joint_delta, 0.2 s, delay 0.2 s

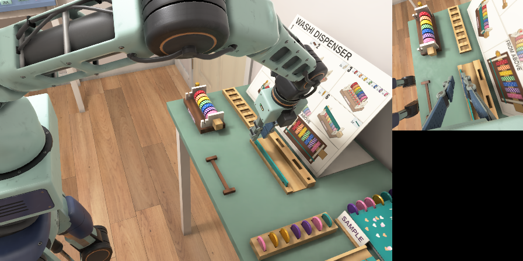R joints 35 64 45 85 -25 47 99, 592 40 82, 0 37 -93, 100 0 0, 22. Torso joints 442. Base. Camera 212 -503 672, 25 70 -67, 94 -34 0

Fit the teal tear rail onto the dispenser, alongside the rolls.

R574576535423521558389500 B500500500
